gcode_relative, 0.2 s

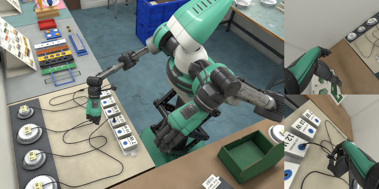R 564 -32 73, 19 -5 -98, 22 97 -1, 0, tips 18 37 105, 19 56 108, 7 44 65, -10 40 58, -21 40 53. L 425 441 506, 0 0 -100, -100 0 0, 96, tips 15 12 123, 21 -106 124, 4 -106 125, -13 -107 122, -28 -104 102. Base. Camera 710 743 1089, -33 -61 -72, -90 43 5

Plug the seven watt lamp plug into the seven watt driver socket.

T1 G91 G1 X-1.2 Y1.6 Z18.0 A-1.6 B-5.5 C-5.4 S0.5
T1 M100 (ring) 0.1 0.8 -1.0
